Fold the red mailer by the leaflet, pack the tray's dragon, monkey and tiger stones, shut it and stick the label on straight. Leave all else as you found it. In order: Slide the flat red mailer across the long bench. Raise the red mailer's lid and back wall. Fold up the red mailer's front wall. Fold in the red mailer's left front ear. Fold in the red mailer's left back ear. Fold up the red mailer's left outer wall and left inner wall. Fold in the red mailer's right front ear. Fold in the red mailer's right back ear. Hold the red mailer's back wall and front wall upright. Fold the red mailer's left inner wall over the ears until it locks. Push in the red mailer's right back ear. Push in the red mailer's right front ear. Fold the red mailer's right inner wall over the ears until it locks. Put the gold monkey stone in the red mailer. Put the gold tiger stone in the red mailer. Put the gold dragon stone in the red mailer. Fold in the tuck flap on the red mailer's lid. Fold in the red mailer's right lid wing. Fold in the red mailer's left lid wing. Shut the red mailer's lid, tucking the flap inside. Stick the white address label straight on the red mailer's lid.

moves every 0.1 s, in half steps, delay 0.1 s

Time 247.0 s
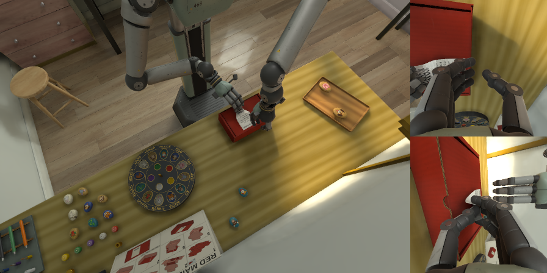C570 R532717363567534434517407469000t500494644i523496643m500506648r477496643e414693388 L555711338505599491549490413014t500516645i523485646m500485646r477485647e581603402

R503500504500502500500 L487508507
R504500505500504500500 L475518511
R505500507500506500500 L469522515
R505500507t500509496m500479489 L466524515
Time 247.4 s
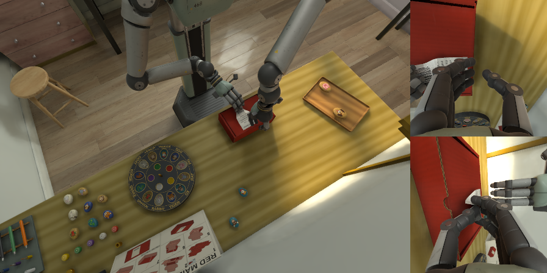C570 R532717364566534433517407469000t500494644i523496643m500506648r477496643e415694389 L553713339505599491549490413014t500516645i523485646m500485646r477485647e580604402

L473528512499500502500
R501500503499502502500 L483530509
L493524505
L498518503
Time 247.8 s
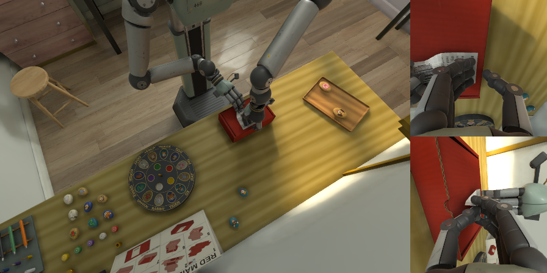C570 R533717364565534432516407468000t500494644i523496643m500506648r477496643e417695391 L547720341505599491549490413014t500516645i523485646m500485646r477485647e578608400

L501512503
L503512504i500499501m500499501
L503512504i500497502
Lm500496502r500497502
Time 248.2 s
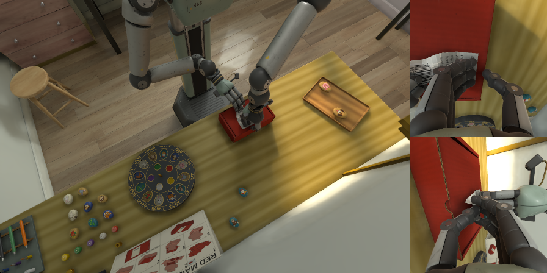C570 R533717365564534431516406469000t500494645i523496643m500506648r477496643e417695391 L546721341504599491549490413011t500516645i523488645m500488645r477487645e578610400

Li500495503r500496503
Li500494503m500495503r500495503
Rt500507497m500484492 Lm500494503
Rt500502499m500494498 Li500493503m500494503r500494503
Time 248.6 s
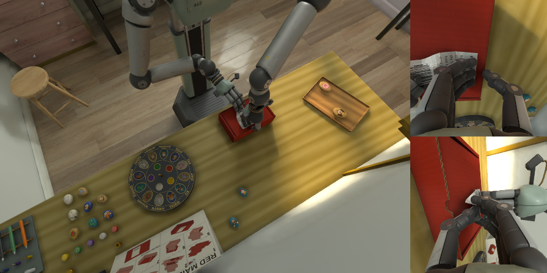C570 R533717365564534431516407469000t500494645i523496643m500506648r477496643e417695391 L547721341504599491549490413011t500516645i523488646m500488646r477487646e578610400

R499500502t500499500m500501500 Li500493503m500493503
Ri500501500r500501500 Li500492503r500494503
R498500503t500499500i500502500r500502500 Li500492503m500493503r500493503
Rt500498500m500500499r500502500 Li500492503m500492503
R499500506t500496500i500504500m500502499r500504500 Li500491503r500493502
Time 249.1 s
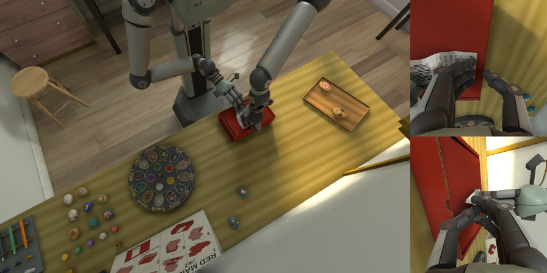C570 R532717365564534431517407469000t500493645i523497643m500508648r477497643e417695392 L547721341504599491549490413012t500516645i523487646m500487646r477487646e578609400

R498500508t500491500i500511502m500506499r500510502 Lr500493502
R497500510t500486500i500516503m500509499r500515503 Li500491503m500492503r500493502
R496498507t500485500i500514502m500507499r500514503 Li500491503r500493502
R497500505t500489500i500510501
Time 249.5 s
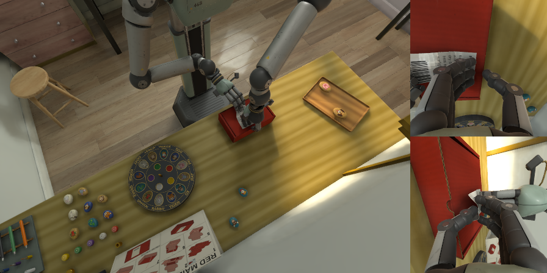C570 R532717365564534431516406469007t500488644i523506645m500513647r477506644e417696392 L547721341504599491549490413013t500516645i523486646m500486647r477485647e578609400

R499498502t500498500i500505501m500501500r500505501 Li500491503m500492502
Rt500501501i500503501
Rt500502501
Rt500502501 Lr500495502
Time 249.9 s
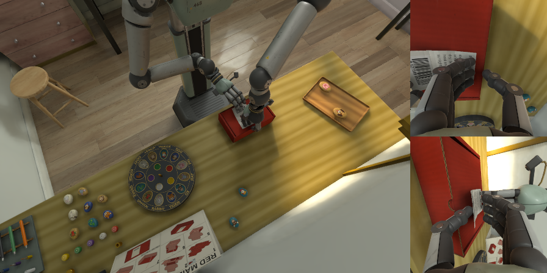C570 R532717366564535432517407468019t500480644i523515646m500517646r477515646e417696393 L547721341504599491549490413014t500516645i523485646m500485646r477484647e578609400

hold
Rt500501500
hold
Lr500496502
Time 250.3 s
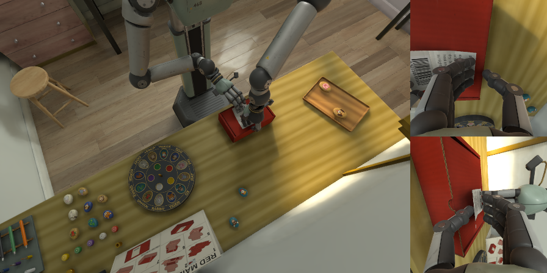C570 R532717366564535432517407468017t500482645i523515647m500517646r477515646e417696393 L547721341505599491549490413014t500516645i523485647m500485646r477484647e578609400

hold
R500500500 Lm500493503
Re503496490 Li500491503
hold
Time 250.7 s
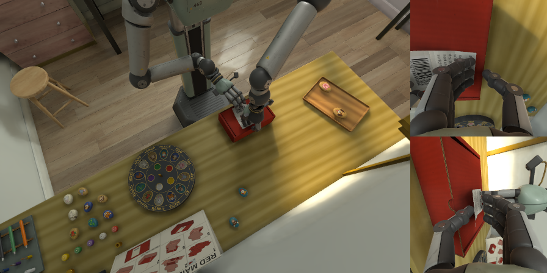C570 R532717366564534432517407468017t500482645i523515647m500517646r477515646e416696392 L547721341505599491549490413014t500516645i523485647m500485647r477484647e578609400

Lm500494503
R502500501 Lr500497502
R501500503
R500498504 Lm500494502
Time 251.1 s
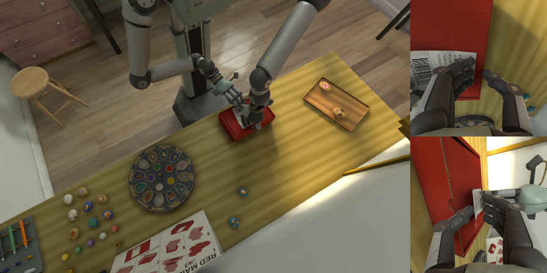C570 R532717366564534432517407469017t500482645i523515647m500517646r477515646e417695391 L547721341504599491549490413014t500516645i523485647m500485647r477484647e578609400

hold
hold
R499500502
hold
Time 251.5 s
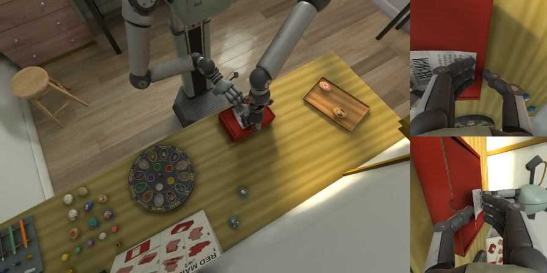C570 R532717366564534432517407468017t500482645i523515647m500517646r477515646e417695392 L547721341504599491549490413014t500516645i523485647m500485647r477485647e578609400

hold
Lr500497501
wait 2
R500500504
R499500506
hold
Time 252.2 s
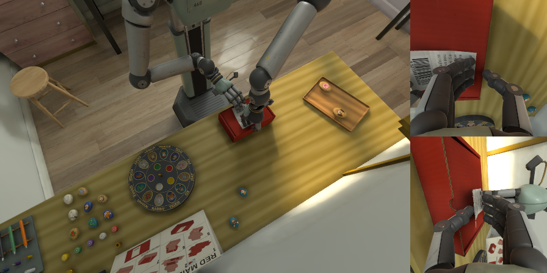C570 R531717367564534431517407468017t500482645i523515647m500517646r477515646e417695392 L547721341504599491549490413014t500516645i523485647m500485647r477485647e578609400

hold
hold
R499498502
R498498503e493502512
R498500503e492504514 Lr500498501
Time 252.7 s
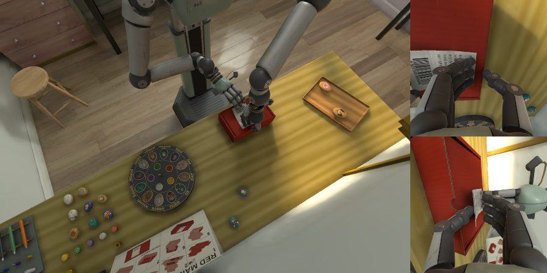C570 R531717367564534432517407468017t500482645i523515647m500517646r477515646e417695392 L547721341505599491549490413014t500516645i523485647m500485647r477485647e578609400

Li500492502
hold
hold
R500500504
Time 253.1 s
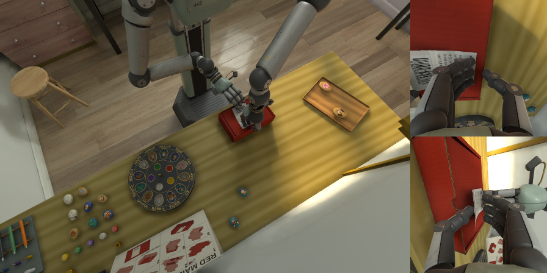C570 R531717367564534432517407469017t500482645i523515647m500517646r477515646e416696394 L547721341504599491549490413014t500516645i523485646m500485647r477485647e578609400

R499500506 Li500492503
hold
R499498502 Lm500493502
hold
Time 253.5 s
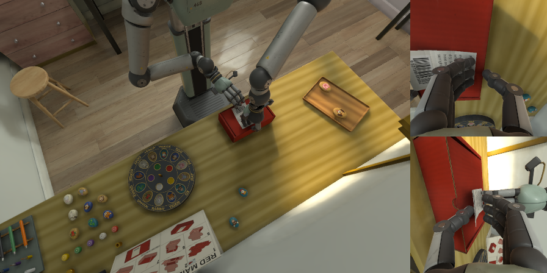C570 R531717368564534432516407469017t500482645i523515647m500517646r477515646e416696395 L547721341504599491549490413014t500516645i523485646m500485646r477485647e578609400

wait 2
R500500504
hold
R498500503
hold
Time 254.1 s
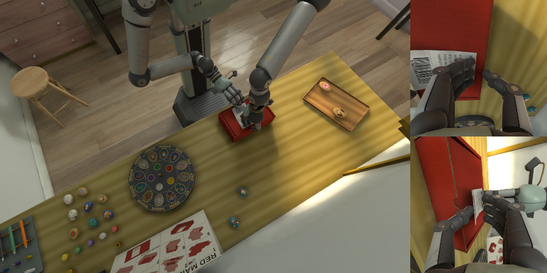C570 R530717368564534432517407468017t500482645i523515647m500517646r477515646e415696395 L547721341504599491549490413014t500516645i523485646m500485646r477485647e578609400

Lr500498501
hold
Li500493503
hold
R500498504
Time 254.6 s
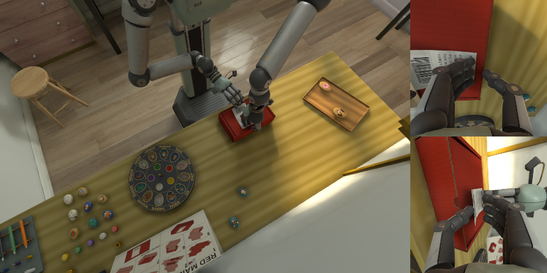C570 R530717369564534432517407468017t500482645i523515647m500517646r477515646e415696395 L547721341504599491549490413014t500516645i523485646m500485646r477485647e578609400

R489498519e487504523
R473496533e469502542
R445492520e444486522
R421486497
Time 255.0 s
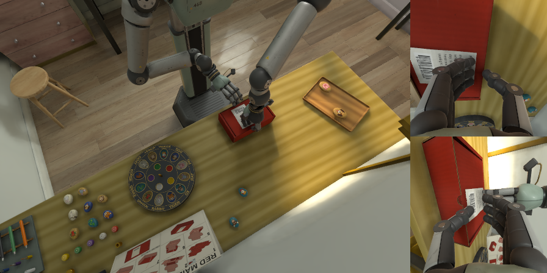C570 R526717373564535432517407468017t500482645i523515647m500517646r477515646e408695400 L547721341504599491549490413014t500516645i523485646m500485646r477485646e578609400

R409486479 L499514511
R406486471t500498500i500502500m500501500r500503501 L495512518
R407486469t500495500i500506500m500505500r500506501 L490510526i500492504m500493503
R409486470t500491500i500509500m500508500r500509500e419414460 L486508533i500491504e503496502
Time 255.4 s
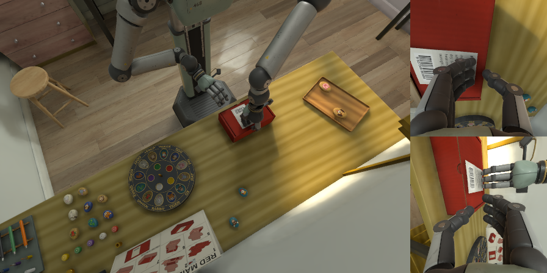C570 R508714369564535432517407468017t500482645i523516647m500517646r477516646e393686396 L546721341505599491549490413013t500516645i523487646m500485646r477486646e578609400

R416486474t500489500i500511500m500511500r500511500e432412462 L484508537i500490504
R429488479t500489500i500510500m500510500r500510500 L484508537
R457494487i500507500r500507500 L488510530i500490503r500498501
R486498497 L493508521
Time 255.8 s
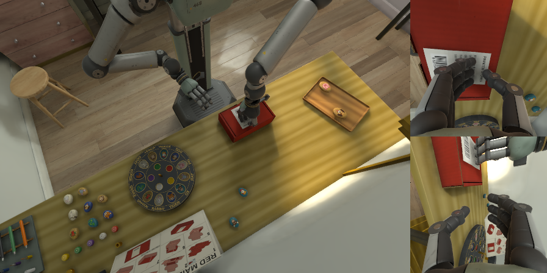C570 R490711363564535432517407468037t500472645i523527647m500527647r477527647e378667389 L543721347505599491549489413015t500516645i523486647m500484647r477484647e579607401

Lm500494502
Li500489502
R501498503
hold
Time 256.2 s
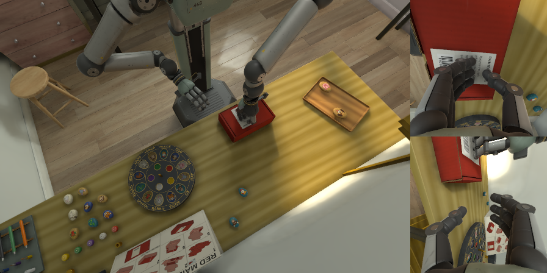C570 R488711362564535432516407468045t500468645i523530647m500530647r477530647e376665388 L542721349505599491549489413014t500516645i523485647m500485647r477485647e580607401

hold
hold
L493510521
L486510533
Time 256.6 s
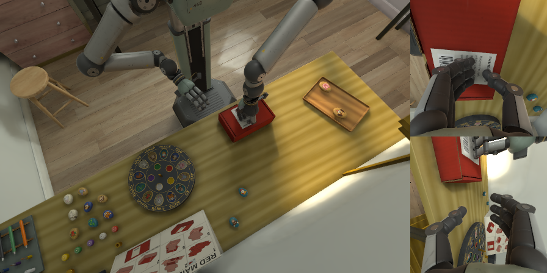C570 R488711362564535432517407468045t500468645i523530647m500530647r477530647e376665388 L542721349505599490549489413014t500516645i523484647m500485647r477485647e580607401

L483510539m500493502
L484508537
L485506535
L486506533i500493502r500497500
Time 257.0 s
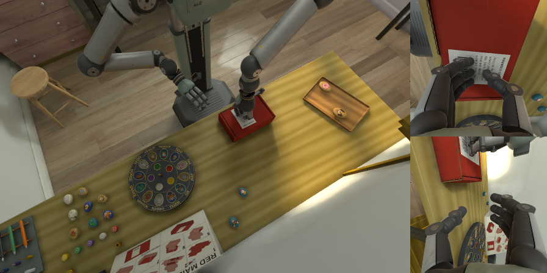C570 R488711362564535432517407468045t500468645i523530647m500530647r477530647e376665388 L538721356505599491549489413015t500516645i523483647m500484647r477485647e581607402

L484506532i500494502
L484506532i500495502m500495501r500498500
L489504528r500501500
L494504519i500496502m500496501
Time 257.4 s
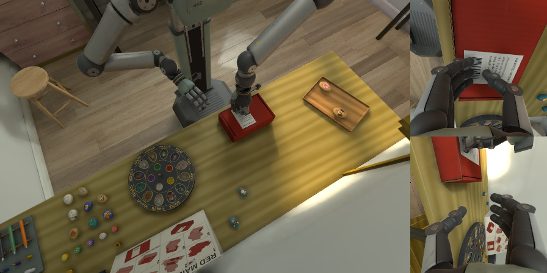C570 R488711362564535432517407468045t500468645i523530647m500530647r477530647e377665388 L535721362505599491549490413016t500516645i523482647m500483647r477483647e582607402

hold
L499504506i500496502m500498501
Li500496502r500501500
Li500496502m500498501
Li500496502m500499501
L500506504
Li500496501m500499500
L501508503i500496501
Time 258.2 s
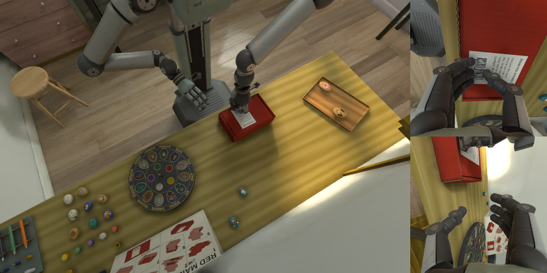C570 R488711362564535432517407468045t500468645i523530647m500530647r477530647e377665388 L534721363505599491549490413015t500516645i523485647m500484647r477485647e582607402

Lm500499500
L501508503
Lm500499501
hold
Lm500499501r500499500
L503504504
L506482506
L512456511t500502500i500494502m500498501r500498500
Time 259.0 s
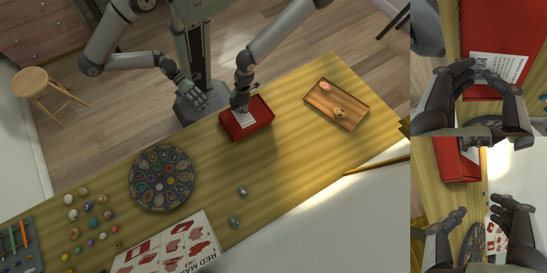C570 R488711362564535432517407468045t500468645i523530647m500530647r477530647e377665388 L534721363504600491549490413014t500516645i523484647m500484647r477485646e582607402

L532440529t500505500i500495500m500495500r500495500e535450528
L552440550t500509500i500495499m500493499r500492500
L564446561t500511500i500493498m500490499r500489500
L568450563t500512500i500491499m500489500r500488500
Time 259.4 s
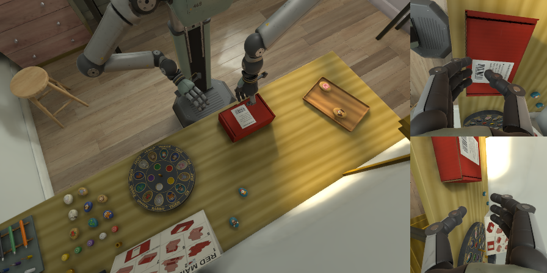C570 R488711362564535432516407468045t500468645i523530647m500530647r477530647e376665388 L544708372504599491549490413028t500523645i523477647m500478646r477478646e593596411

L567454560m500492500r500492500
L560458556
L548466545501500498500e537468553
L534476533r500499500e523480536
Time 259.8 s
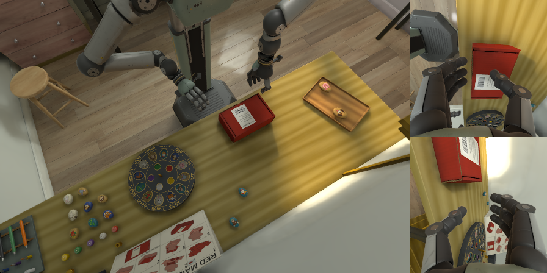C570 R488711362564535432517407468045t500468645i523530647m500530647r477530647e376665388 L556700383504599491549490413044t500531645i523470647m500470647r477470647e604591422

L516488516e513492518
hold
hold
hold
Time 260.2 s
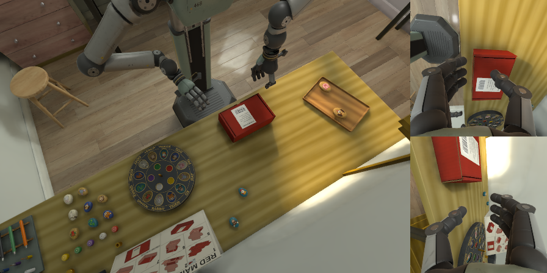C570 R488711362564535432517407468045t500468645i523530647m500530647r477530647e376665388 L559698386505599491549490413045t500532645i523470647m500470647r477470647e607588428

hold
hold
hold
hold
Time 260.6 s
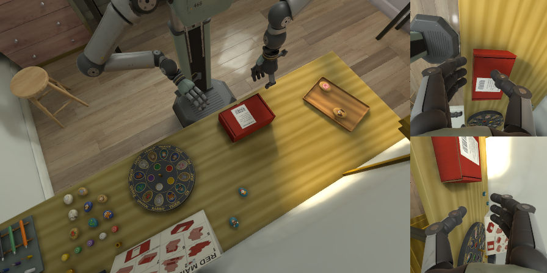C570 R488711362564535432517407468045t500468645i523530647m500530647r477530647e376665388 L559698385505599491549490413045t500532645i523470647m500470647r477470647e607588428

hold
hold
hold
hold
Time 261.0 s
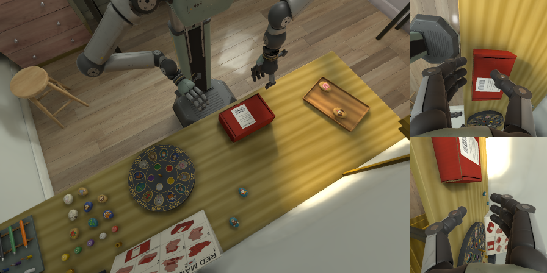C570 R488711362564535432517407468045t500468645i523530647m500530647r477530647e376665388 L559698385505599491549490413045t500532645i523470647m500470647r477470647e607588428

done
